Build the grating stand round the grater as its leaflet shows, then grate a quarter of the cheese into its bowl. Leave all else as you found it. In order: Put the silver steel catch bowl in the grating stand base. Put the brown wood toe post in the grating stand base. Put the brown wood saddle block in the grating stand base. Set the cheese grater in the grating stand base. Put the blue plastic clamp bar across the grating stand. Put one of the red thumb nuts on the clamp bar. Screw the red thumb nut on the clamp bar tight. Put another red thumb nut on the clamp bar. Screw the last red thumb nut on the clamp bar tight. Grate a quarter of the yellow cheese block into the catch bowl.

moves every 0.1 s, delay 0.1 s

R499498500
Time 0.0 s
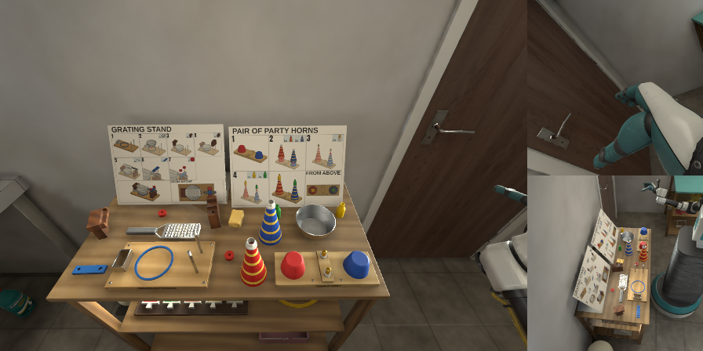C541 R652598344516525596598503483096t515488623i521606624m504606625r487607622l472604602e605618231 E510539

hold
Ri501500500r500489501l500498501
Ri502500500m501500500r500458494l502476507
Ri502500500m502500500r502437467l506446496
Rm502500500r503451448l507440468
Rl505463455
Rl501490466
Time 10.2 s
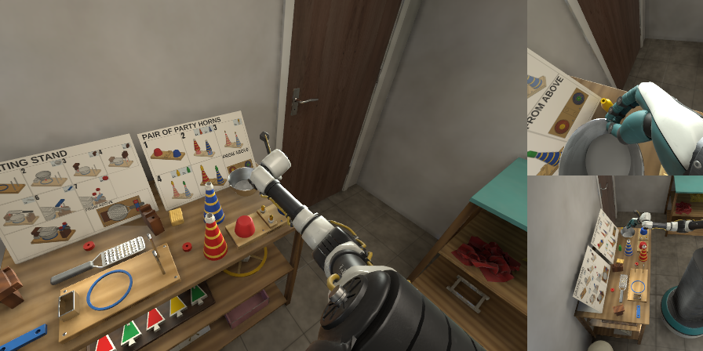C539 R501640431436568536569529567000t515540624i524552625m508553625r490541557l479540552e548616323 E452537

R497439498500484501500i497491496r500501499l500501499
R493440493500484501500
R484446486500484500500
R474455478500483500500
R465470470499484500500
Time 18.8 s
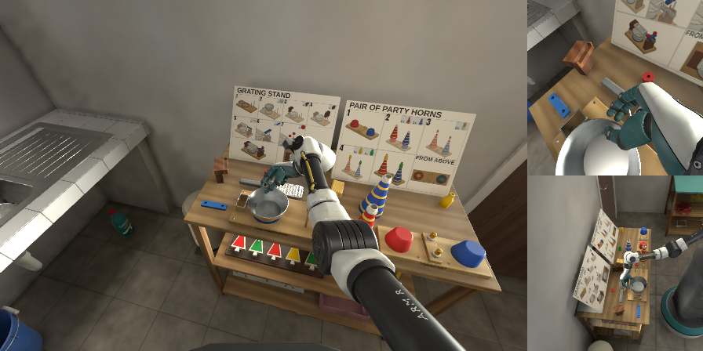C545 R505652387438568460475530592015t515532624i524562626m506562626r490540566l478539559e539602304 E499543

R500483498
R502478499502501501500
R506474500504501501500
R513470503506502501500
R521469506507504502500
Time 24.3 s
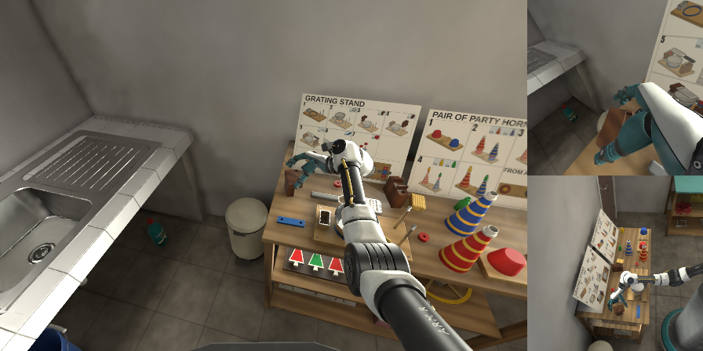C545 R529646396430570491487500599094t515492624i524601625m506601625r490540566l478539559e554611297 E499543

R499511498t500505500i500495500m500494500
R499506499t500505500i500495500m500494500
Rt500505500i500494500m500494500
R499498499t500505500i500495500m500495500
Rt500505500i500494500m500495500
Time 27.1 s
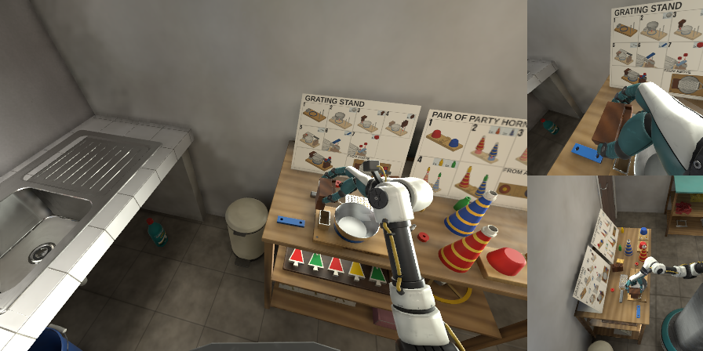C545 R551630364431571515521499598069t516504625i524588626m506588625r490542556l478542551e573632262 E499543

R507517486500502500500
R502512495
R500503499500500500500
hold
hold
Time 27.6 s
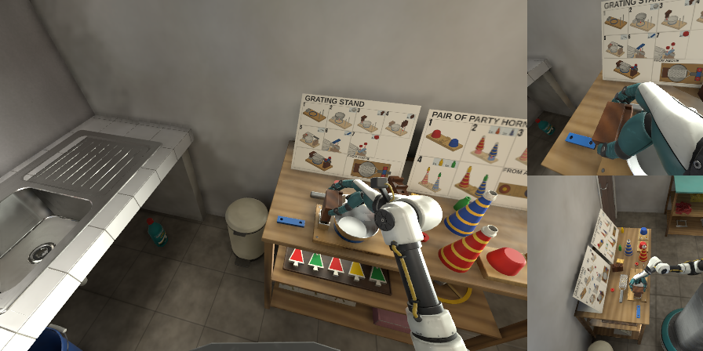C545 R554635359431571517524500597069t516504625i524588626m506588625r490542556l478542551e579632251 E499543

hold
hold
hold
R499498500
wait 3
R499502500
R499505500
R499507499
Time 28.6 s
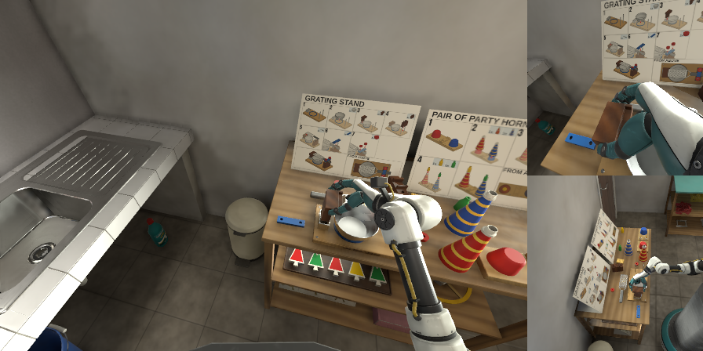C545 R554636359431571517524500597069t516504625i524588626m506588625r490542556l478542551e579632252 E499543

R499505499
R499505499
R499504500
R499504500
R499503500
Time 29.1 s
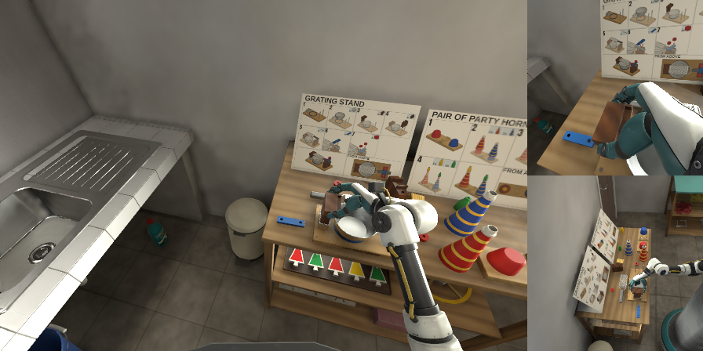C545 R554640359431571517524500597069t516504625i524588626m506588625r490542556l478542551e578633251 E499543

R499502499
hold
hold
hold
R499504499
R499510499
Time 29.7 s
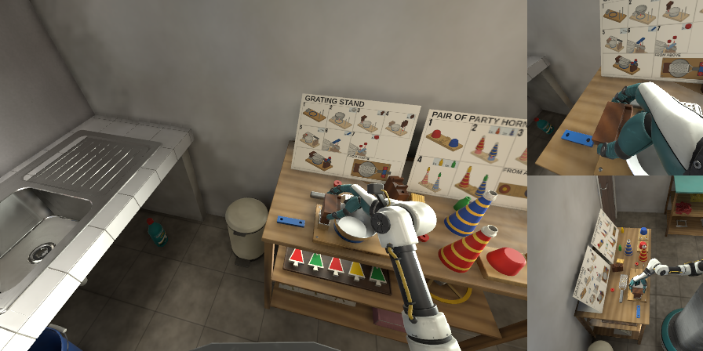C545 R554641359431571517524500597069t516504625i524588626m506588625r490542556l478542551e578633250 E499543

R499513499
R499510500
hold
hold
hold
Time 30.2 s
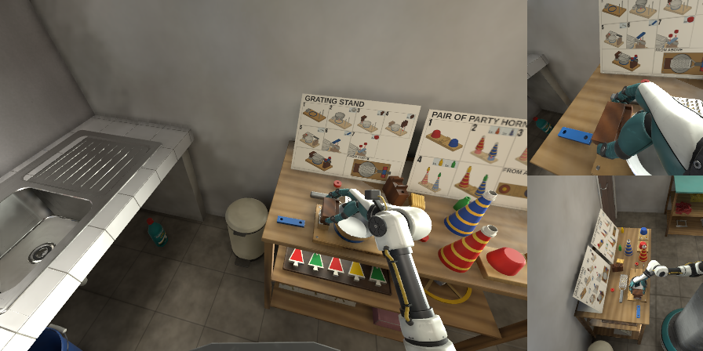C545 R554646359431571517524500597069t516504625i524588625m506588625r490542556l478542551e576634249 E499543

hold
Rt500517499i499491500m500492499r500501500
R499499499t499500500i499500500m500499500r500500499
Rt500498500i500502500m500502500r500499500
Rt500496500i500504500m500504500r500499500
Rt500493500i500509500m500510500r500499502l500499501
R499497500t499494500i500508500r500499503l501497503
R501493499t499497500m500505500r500499507l501498505
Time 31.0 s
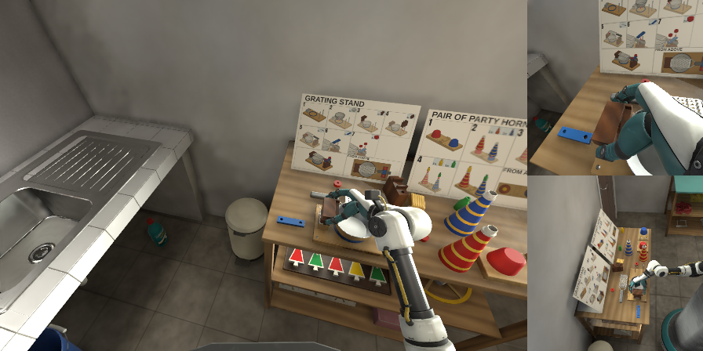C545 R554646359431571517524500597080t516498625i524594626m506594625r490541557l478542551e576634249 E499543

R503488499i500501500
R505483500l500500502
R506479504r500500502l500500502
R506476513500495497500r500500502
R505475523500490493500r500500502l500500502
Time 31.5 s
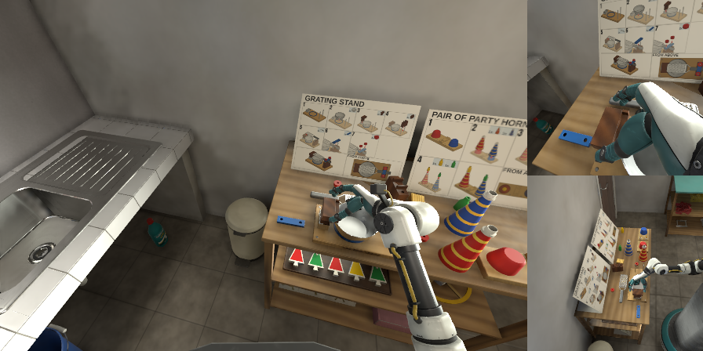C545 R556640360431571517524500597088t515495625i524598626m506599625r490540563l478539556e580632250 E499543

R504475533500487490500r500500502l500500502
R502480538500486489500t500494499i500506499m500506500
R499483542500485488500t500493498i500507499m500508500
R498486542500485488500i500506499l501500501
R497486542500486488500
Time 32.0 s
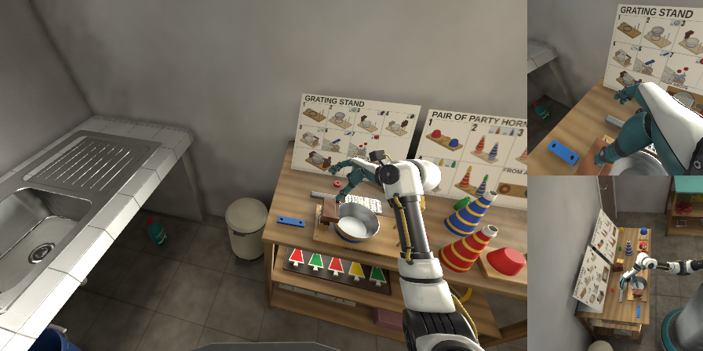C545 R558631375441581503503498600096t515490624i524604625m506604625r490540566l478539559e576624275 E499543

R497488541500486489500
R497488537501487490500t500499500
R498490531501489491500
R498493518501494494500
hold
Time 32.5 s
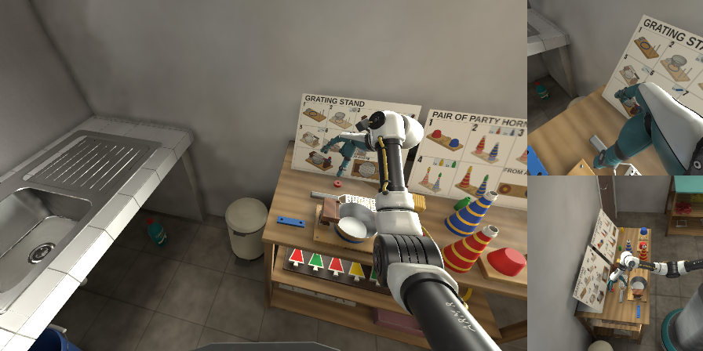C545 R558626394456590491479500598096t515487623i524606624m506606625r490540566l479539560e566604300 E499543

hold
hold
hold
hold
B501499498
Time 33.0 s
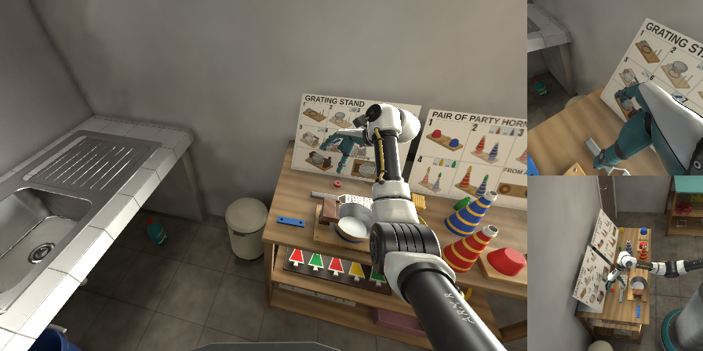C545 R558626396459591491477500597096t515487623i524606624m506606625r490540566l479539560e565602302 E499543

B505493488
B512483471
B518473454
B523465442
B524462438
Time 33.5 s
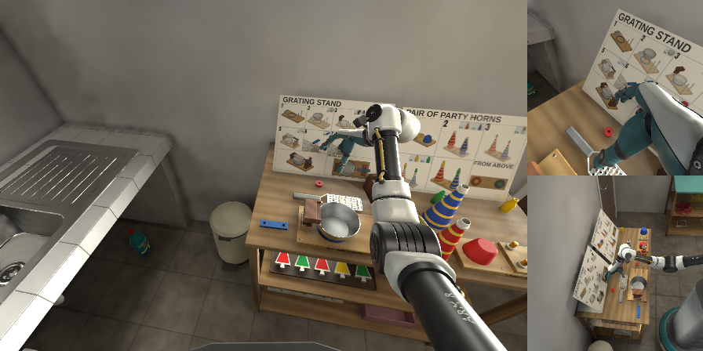C545 R559625396459591491478500597096t515487623i524606624m506606625r490540566l479539560e563601303 E499543

R502499499 B523465442
B518472453
B512483470
hold
hold
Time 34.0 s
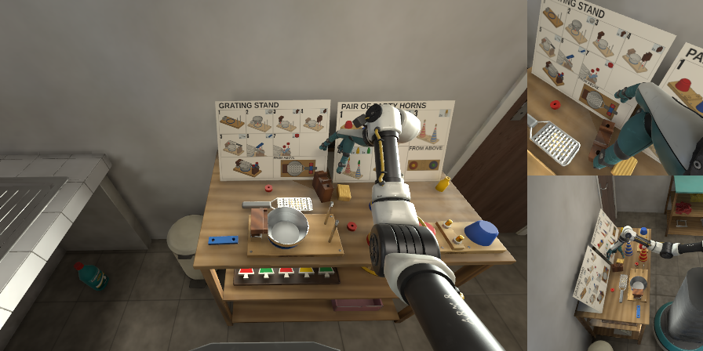C545 R557626395458590491478500597096t515487623i524606624m506606625r490540566l479539560e562602301 E499543

hold
hold
hold
hold
hold
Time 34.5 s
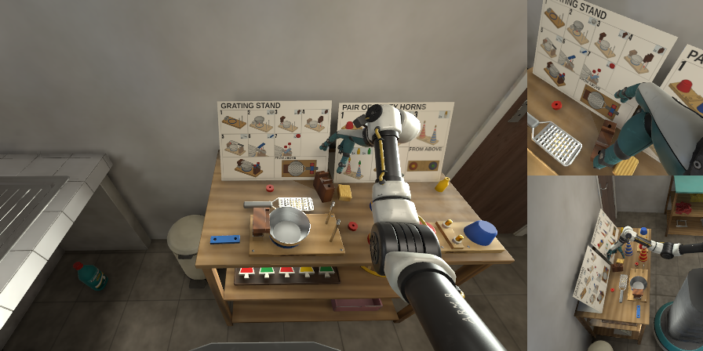C545 R558626396458590491478500597096t515487623i524606624m506606625r490540566l479539560e565602302 E499543

hold
hold
hold
hold
hold
hold
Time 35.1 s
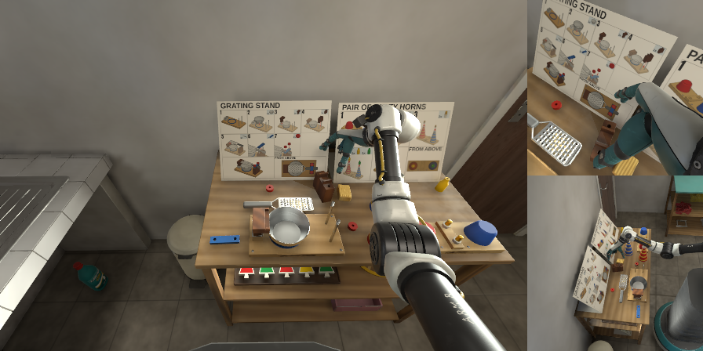C545 R558626396459591491478500597096t515487623i524606624m506606625r490540566l479539560e565602302 E499543

R499505497
R500513495
R500518496
R500516498
R499509499
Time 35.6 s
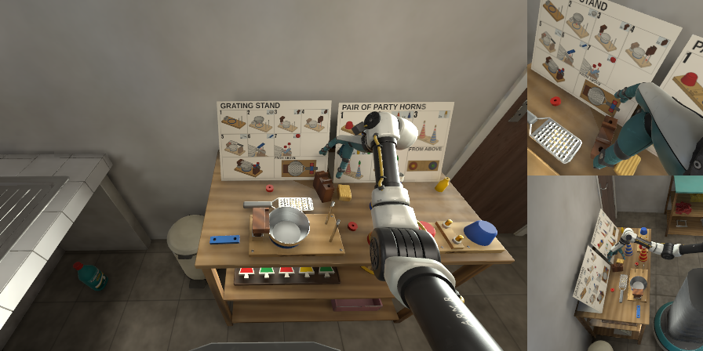C545 R558631395459591491478500597096t515487623i524606624m506606625r490540566l479539560e565604301 E499543

hold
hold
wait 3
R499498498
hold
hold
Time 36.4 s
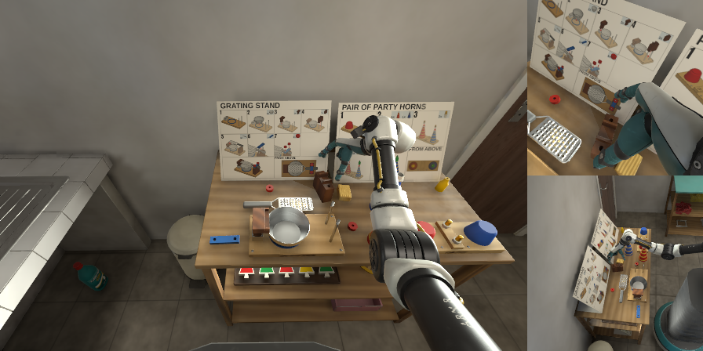C545 R558633395459591491478500597096t515487623i524606624m506606625r490540566l479539560e565604300 E499543

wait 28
R499511499
R499524500500499499500
R499532500
R499528500
R499523499
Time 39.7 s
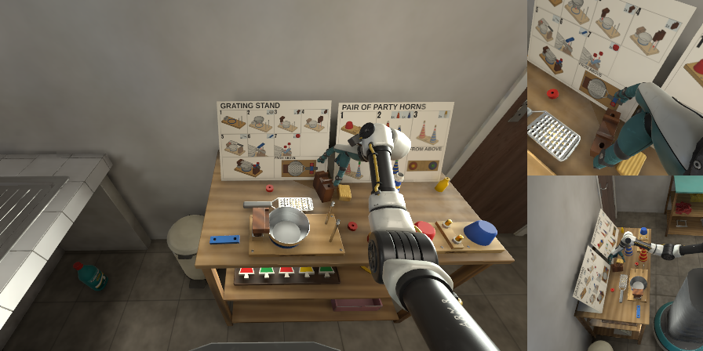C545 R558641395459591490477500597096t515487623i524606624m506606625r490540566l479539560e564605300 E499543

R498518499500500500500t500511501i500495501m500495500
R498514499
R499511499t500509501i500493501m500495500
R499506498t500501501i500494500m500495500
Ri500499500m500494500
